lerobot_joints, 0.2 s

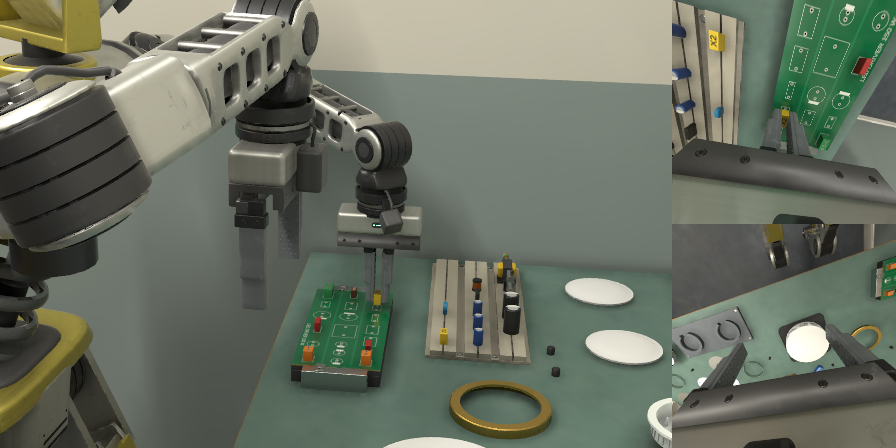R joints 112 45 -86 126 -66 96 -97, 313 -137 1070, 0 0 -100, 0 100 0, 110. L joints 43 80 -59 120 76 -80 134, 335 348 848, 0 0 -100, -100 -8 0, 9. Torso joints 399. Base. Camera 527 -961 1411, -18 93 -33, 98 20 2
{"right_j1.pos": 112.3, "right_j2.pos": 44.9, "right_j3.pos": -86.4, "right_j4.pos": 125.6, "right_j5.pos": -65.8, "right_j6.pos": 96.2, "right_j7.pos": -97.4, "right_grip.pos": 100, "left_j1.pos": 43.3, "left_j2.pos": 80.1, "left_j3.pos": -59.5, "left_j4.pos": 120.3, "left_j5.pos": 75.6, "left_j6.pos": -80.2, "left_j7.pos": 134.1, "left_grip.pos": 8, "t1.pos": 399.0, "forward.pos": 0.0, "left.pos": 0.0, "turn_left.pos": 0.0}

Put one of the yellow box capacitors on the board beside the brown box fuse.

{"right_j1.pos": 112.3, "right_j2.pos": 44.8, "right_j3.pos": -86.4, "right_j4.pos": 125.6, "right_j5.pos": -65.8, "right_j6.pos": 96.2, "right_j7.pos": -97.4, "right_grip.pos": 100, "left_j1.pos": 43.3, "left_j2.pos": 80.1, "left_j3.pos": -59.5, "left_j4.pos": 120.3, "left_j5.pos": 75.6, "left_j6.pos": -80.2, "left_j7.pos": 133.9, "left_grip.pos": 0, "t1.pos": 399.0, "forward.pos": 0.0, "left.pos": 0.0, "turn_left.pos": 0.0}
